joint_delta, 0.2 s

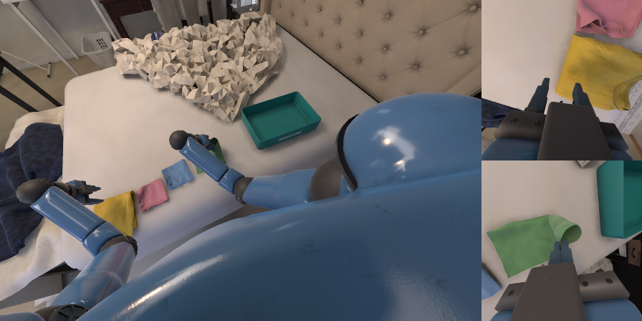R joints -28 23 84 -35 -108 19, 558 -100 119, 19 -52 -83, -9 -85 51, 3. L joints 30 24 87 10 -102 -119, 555 446 111, 21 -7 -97, -98 3 -22, 48. Torso joints 585. Base. Camera 88 -29 809, 42 -22 -88, -45 -89 0

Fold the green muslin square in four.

R467522447471504547502 B500500500
